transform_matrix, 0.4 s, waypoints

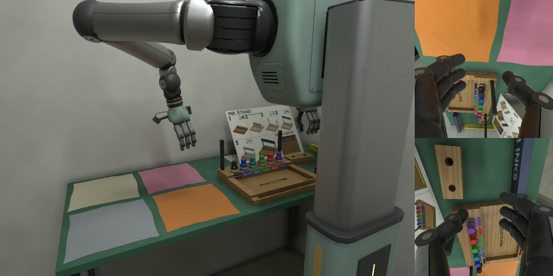R 401 -367 195, -9 -1 -100, -100 1 9, 47, tips 0 -33 145, 23 31 147, 0 32 147, -23 31 147. L 445 224 214, 0 -17 -98, 100 -2 0, 54, tips 0 37 145, 23 -35 147, 0 -35 146, -23 -35 146. Base. Camera -478 554 490, 88 -41 -26, -43 -90 -3
right matrix: -0.011 -0.996 -0.086 0.401 -1.000 0.012 -0.015 -0.367 0.016 0.086 -0.996 0.195; gripper: 0.047; thumb: 0.000 -0.033 0.145; index: 0.023 0.031 0.147; middle: 0.000 0.032 0.147; ring: -0.023 0.031 0.147
left matrix: 0.018 1.000 -0.002 0.445 0.985 -0.018 -0.173 0.224 -0.173 0.001 -0.985 0.214; gripper: 0.054; thumb: 0.000 0.037 0.145; index: 0.023 -0.035 0.147; middle: 0.000 -0.035 0.146; ring: -0.023 -0.035 0.146
base: 0.000 0.000 0.000

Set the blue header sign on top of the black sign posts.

right matrix: -0.020 -0.999 -0.047 0.294 -1.000 0.020 0.001 -0.463 0.000 0.047 -0.999 0.129; gripper: 0.046; middle: 0.000 0.031 0.147
left index: 0.023 -0.035 0.146
